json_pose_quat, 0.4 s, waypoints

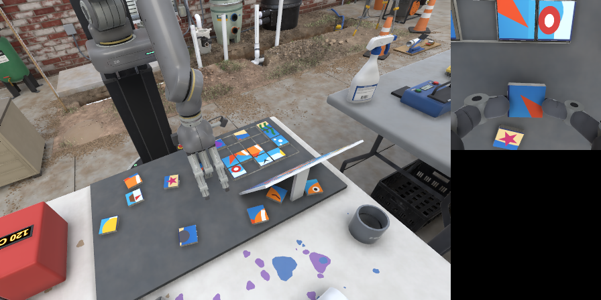R 591 74 59, 6 -1 -100, 99 -8 6, 39, tips 0 -32 158, 30 115 164, 0 30 161, -30 115 165. Base. Camera 1075 -62 590, -66 30 -69, 48 87 -8
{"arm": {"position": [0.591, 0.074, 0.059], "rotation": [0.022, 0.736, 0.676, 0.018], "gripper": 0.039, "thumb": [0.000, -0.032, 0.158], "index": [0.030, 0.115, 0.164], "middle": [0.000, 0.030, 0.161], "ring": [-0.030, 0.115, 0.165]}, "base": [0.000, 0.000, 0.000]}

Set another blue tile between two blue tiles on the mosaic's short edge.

{"arm": {"position": [0.568, 0.115, 0.057], "rotation": [0.013, 0.489, 0.872, 0.025], "gripper": 0.024, "thumb": [0.000, -0.030, 0.157], "index": [0.030, 0.116, 0.164], "middle": [0.000, 0.026, 0.159]}}
